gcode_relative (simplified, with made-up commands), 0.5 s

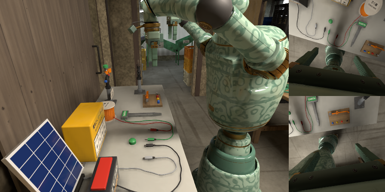R 309 -273 432, 0 0 -100, 0 -100 0, 110. L 473 55 358, 0 0 -100, 0 -100 0, 110. Base. Camera 571 813 499, -7 -93 -37, -100 9 -4

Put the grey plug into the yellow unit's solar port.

T2 G91 G1 X1.8 Y12.7 Z-18.5 A-0.3 B-2.4 C0.0 S70.0
M100 (base) -0.1 0.4 0.0
